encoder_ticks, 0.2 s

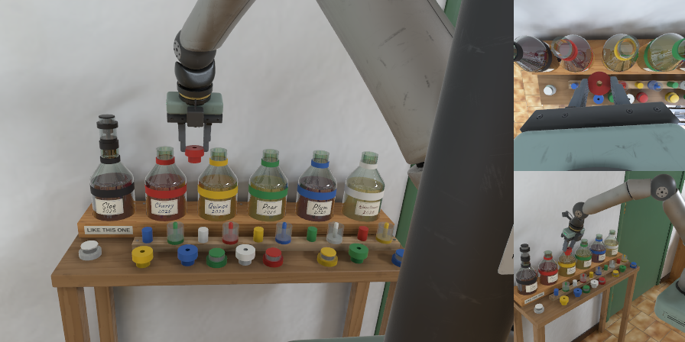R joints -44 35 -20 88 4 41 24, 603 291 980, 33 1 -94, 5 -100 0, 39. Torso joints 497. Base. Camera -205 273 1228, 92 -14 -35, -13 -99 6
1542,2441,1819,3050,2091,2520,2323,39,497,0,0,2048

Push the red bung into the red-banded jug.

1536,2510,1815,2904,2097,2602,2370,0,497,0,0,2048
